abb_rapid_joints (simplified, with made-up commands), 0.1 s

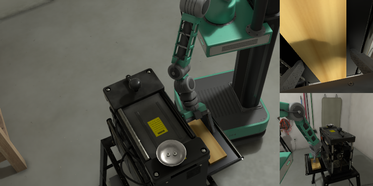R joints -45 41 45 74 -30 0 -54, 294 471 710, -14 57 -81, -97 -24 0, 110. Torso joints 566. Camera 621 1316 2204, -5 -62 -79, -97 21 -10
MoveAbsJ [-44.7,40.8,45.2,74.0,-30.3,-0.3,-53.9], v10, fine, tool0;
g_MoveTo 109.9;
Set_torso [566.4];

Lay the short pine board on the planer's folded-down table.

MoveAbsJ [-44.5,39.9,45.2,74.7,-30.4,-0.1,-54.0], v40, fine, tool0;
